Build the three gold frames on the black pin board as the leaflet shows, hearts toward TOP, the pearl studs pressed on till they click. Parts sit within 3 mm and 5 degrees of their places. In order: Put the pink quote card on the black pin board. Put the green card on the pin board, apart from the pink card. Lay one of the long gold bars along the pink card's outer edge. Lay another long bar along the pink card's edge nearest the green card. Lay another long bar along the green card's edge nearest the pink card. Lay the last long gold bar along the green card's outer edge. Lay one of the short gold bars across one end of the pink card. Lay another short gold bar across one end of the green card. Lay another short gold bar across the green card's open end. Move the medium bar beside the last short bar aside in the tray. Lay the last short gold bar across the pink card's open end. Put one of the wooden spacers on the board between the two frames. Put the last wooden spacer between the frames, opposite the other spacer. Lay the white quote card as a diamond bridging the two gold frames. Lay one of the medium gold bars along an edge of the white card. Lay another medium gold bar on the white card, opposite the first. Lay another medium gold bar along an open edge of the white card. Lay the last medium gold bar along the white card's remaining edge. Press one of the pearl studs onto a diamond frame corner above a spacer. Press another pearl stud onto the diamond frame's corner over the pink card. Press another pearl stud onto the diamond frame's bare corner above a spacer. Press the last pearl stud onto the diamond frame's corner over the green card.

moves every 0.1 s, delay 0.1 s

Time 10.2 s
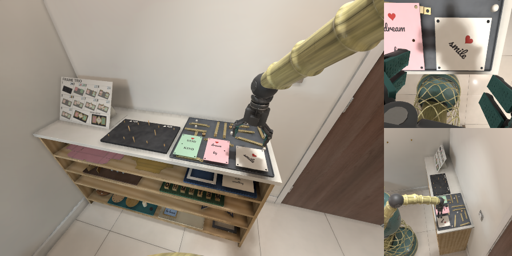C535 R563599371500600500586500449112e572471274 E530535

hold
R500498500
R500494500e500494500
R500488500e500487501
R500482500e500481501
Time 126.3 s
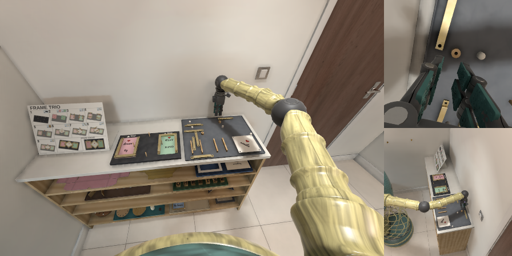C540 R553654478500600500509500400025e593580366 E491540

R534506517
R521512511
R510517505
R503517502
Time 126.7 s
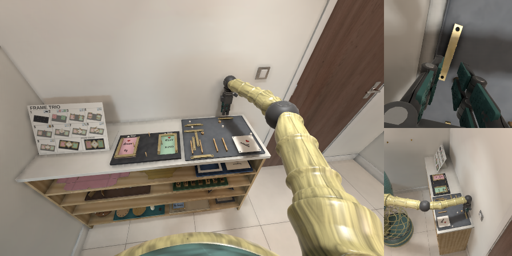C540 R566658484500600500509499400025e588583367 E491540

R500514500
R499508499
hold
R499499500
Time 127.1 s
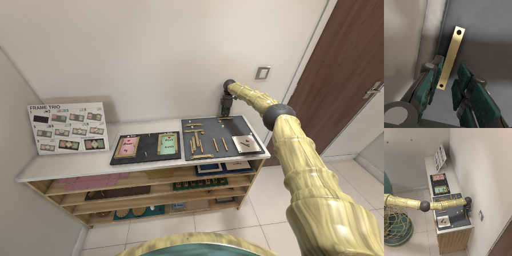C540 R567663484501600500509500400025e587586367 E491540

hold
R498500500e496496501
R498503500e495498501
R500508500
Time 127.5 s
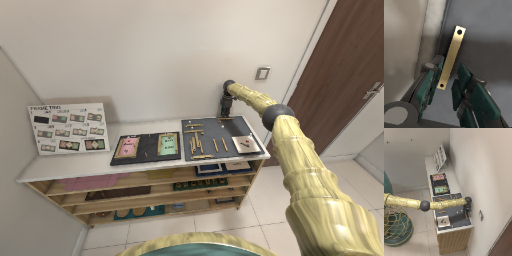C540 R566665484501600500509500400025e586588367 E491540

R501513500
R501513500
R500511500
R500508500
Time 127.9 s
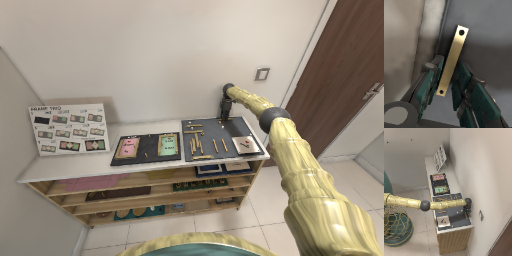C540 R567671484501600500509500400025e584590367 E491540

R499504499
R499501499
hold
R500499500500501500475
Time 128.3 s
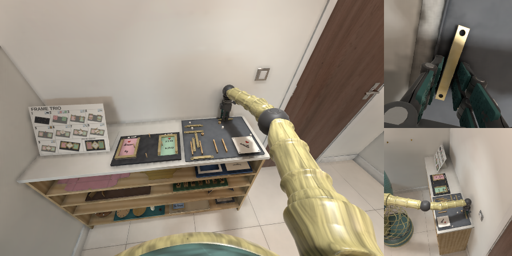C540 R567673484501600500509500400025e584592367 E491540

hold
R499499499500500500500
hold
hold
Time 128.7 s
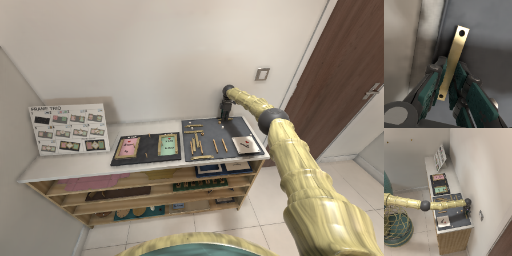C540 R567673484501600500509500400015e584592367 E491540

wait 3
R499499500
hold
R498499500
R499499500
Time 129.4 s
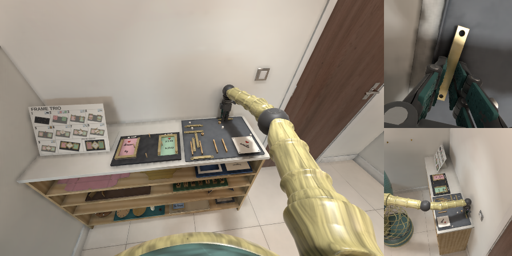C540 R567673484501600500509500400015e584592367 E491540

hold
hold
R499493500
R499485499
R499473499
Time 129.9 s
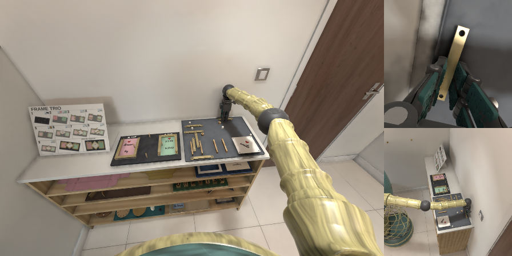C540 R567672484501600500509500400015e583591367 E491540

R499465498
R494466494
R487474488
R477484480
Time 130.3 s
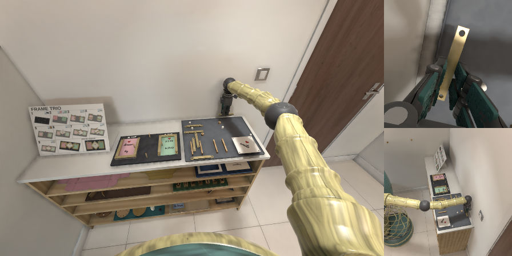C540 R565659483501600500509500400015e589584367 E491540

R469491473499499500500
R463496468499499499500
R460498466
R458500464
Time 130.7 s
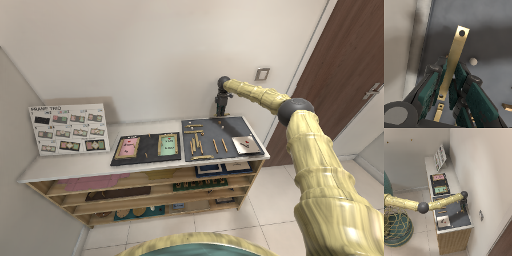C540 R553654473502600501509500400015e599578364 E491540

R459500464
R459500465499500500500e505500498
R458500465e501500499
R458501465
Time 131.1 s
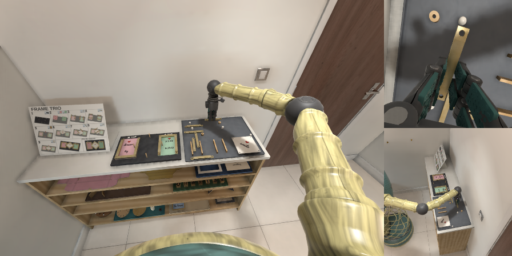C540 R535654457503600501509500400015e603576362 E491540

R458500465500499500500
R458500464
R459499465499500499500
R459500465
